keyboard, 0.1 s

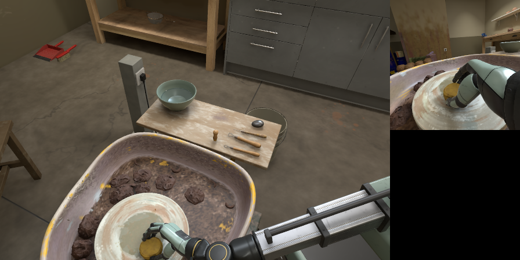R -133 797 307, -73 67 -10, -41 -32 85, 45, tips 16 16 125, 21 76 125, 4 77 126, -13 72 122. Camera 794, 0 70 71, 100 0 0

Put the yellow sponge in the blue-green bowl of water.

> d5 r1 w11 x15
